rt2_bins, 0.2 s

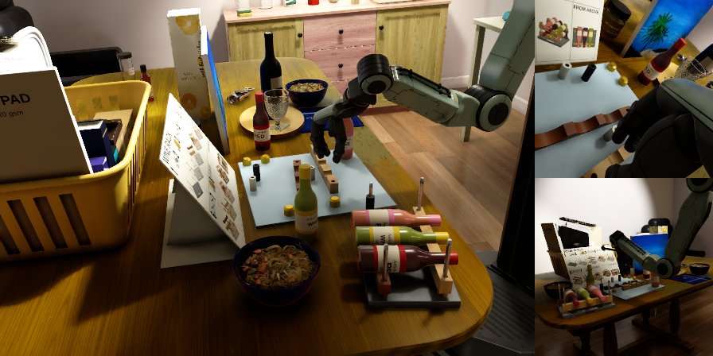R 588 -193 119, 0 0 -100, 14 -99 0, 27, tips 19 33 149, 30 79 150, 8 79 150, -14 48 79. Base. Camera 1233 747 666, -39 -79 -47, -88 47 -6

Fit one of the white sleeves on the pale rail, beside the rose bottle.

0 124 98 118 130 127 100 197 128 128 128 128 128 128 128 128 128 128 128 128 128 128 128
